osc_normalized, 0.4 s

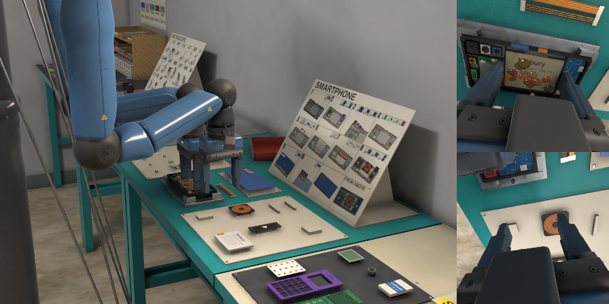R 370 -157 67, 0 0 -100, 100 0 0, 70. L 350 -16 34, 0 0 -100, 0 -100 0, 84. Base. Camera -170 -1396 585, 39 87 -31, 91 -41 0

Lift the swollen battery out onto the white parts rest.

[0.000, 0.000, 0.000, 0.000, 0.000, 0.000, -0.49, 0.001, 0.000, -0.016, 0.000, 0.000, 0.000, -0.69, 0.000, 0.000, 0.000]
